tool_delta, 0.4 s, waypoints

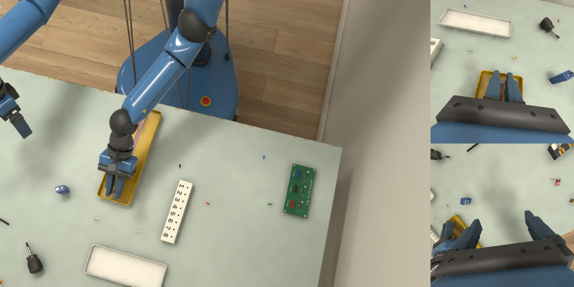R -535 1100 364, 1 96 -27, -75 19 64, 94. L -283 1221 192, -22 65 -72, -96 0 29, 16. Camera 2061, 1 96 27, 100 -1 0

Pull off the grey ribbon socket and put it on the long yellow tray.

R500500500500500500500 L493501506500500500484
